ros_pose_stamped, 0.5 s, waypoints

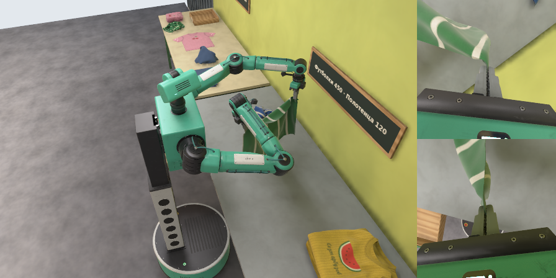R 407 13 1210, 25 12 -96, 42 -91 0, 2. L 788 189 1213, 0 0 -100, 78 62 0, 2. Base. Camera -21 -1189 2297, 13 73 -68, 97 -23 -6
right_pose: {position: {x: 0.4074, y: 0.0134, z: 1.2097}, orientation: {x: -0.967, y: -0.215, z: -0.136, w: 0.032}}
right_gripper: {position: 0.0020}
left_pose: {position: {x: 0.7878, y: 0.1891, z: 1.2130}, orientation: {x: 0.433, y: 0.901, z: 0.001, w: 0.001}}
left_gripper: {position: 0.0025}
base: {forward: 0.0000, left: 0.0000, turn_left: 0.000}

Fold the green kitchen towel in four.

right_pose: {position: {x: 0.4069, y: 0.0125, z: 1.2177}, orientation: {x: -0.968, y: -0.215, z: -0.125, w: 0.033}}
right_gripper: {position: 0.0000}
left_pose: {position: {x: 0.7882, y: 0.1894, z: 1.2048}, orientation: {x: 0.408, y: 0.913, z: 0.001, w: 0.005}}
left_gripper: {position: 0.0000}
base: {forward: 0.0001, left: -0.0002, turn_left: 0.000}
